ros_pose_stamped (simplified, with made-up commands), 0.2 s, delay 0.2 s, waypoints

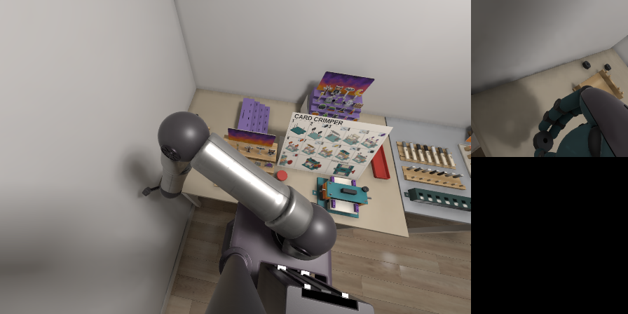R 216 498 48, 0 0 -100, 88 48 0, 19, tips 15 28 124, 24 63 126, 7 61 125, -10 42 58, -22 41 52. Base. Camera 1 170 880, 42 8 -90, 19 -98 0
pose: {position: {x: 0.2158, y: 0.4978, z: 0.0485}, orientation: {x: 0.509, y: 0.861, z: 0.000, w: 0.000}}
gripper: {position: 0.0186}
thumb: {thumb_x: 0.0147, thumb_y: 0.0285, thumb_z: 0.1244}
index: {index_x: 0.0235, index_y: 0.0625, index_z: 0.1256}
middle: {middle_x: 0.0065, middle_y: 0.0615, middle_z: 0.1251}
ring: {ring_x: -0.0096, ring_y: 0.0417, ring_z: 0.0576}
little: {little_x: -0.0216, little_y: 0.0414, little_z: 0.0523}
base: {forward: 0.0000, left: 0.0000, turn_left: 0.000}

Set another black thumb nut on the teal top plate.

pose: {position: {x: 0.2745, y: 0.4178, z: 0.1098}, orientation: {x: 0.559, y: 0.829, z: 0.000, w: 0.000}}
gripper: {position: 0.0040}
thumb: {thumb_x: 0.0157, thumb_y: 0.0354, thumb_z: 0.1231}
index: {index_x: 0.0228, index_y: 0.0580, index_z: 0.1244}
middle: {middle_x: 0.0064, middle_y: 0.0582, middle_z: 0.1239}
ring: {ring_x: -0.0102, ring_y: 0.0421, ring_z: 0.0572}
little: {little_x: -0.0215, little_y: 0.0414, little_z: 0.0518}
base: {forward: 0.0000, left: 0.0001, turn_left: 0.000}
